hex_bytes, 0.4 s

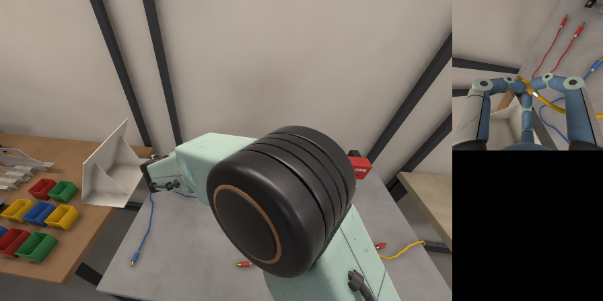R -136 480 505, 10 57 81, -7 82 -57, 12, tips 0 -12 130, 14 5 132, -14 7 132. Base. Camera 1565, 0 66 75, 100 0 0

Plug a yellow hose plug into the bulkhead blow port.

95A6215D888B5BF66DFEE8008008007F380B7FD7FF8027F4800800800
